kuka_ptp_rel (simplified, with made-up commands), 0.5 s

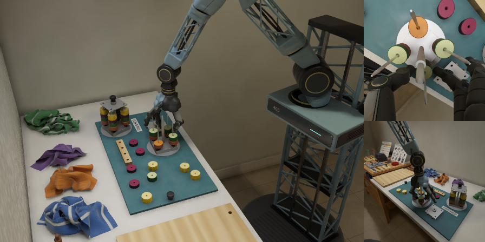R joints 35 37 -9 117 16 24 11, 499 -390 91, 4 -2 -100, 39 -92 3, 41, tips 0 -34 176, 30 97 175, 0 31 178, -30 102 173. Torso joints 571. Camera 1274 897 1104, -46 -70 -55, -83 55 0

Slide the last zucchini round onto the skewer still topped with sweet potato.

PTP_REL {A1 -1.61, A2 -7.69, A3 -1.64, A4 -1.03, A5 -4.27, A6 9.28, A7 -1.85}
GRIP(48.9)
SET_index({index_x 0.0, index_y 18.3, index_z -13.9})
SET_ring({ring_x 0.0, ring_y 15.3, ring_z -10.7})
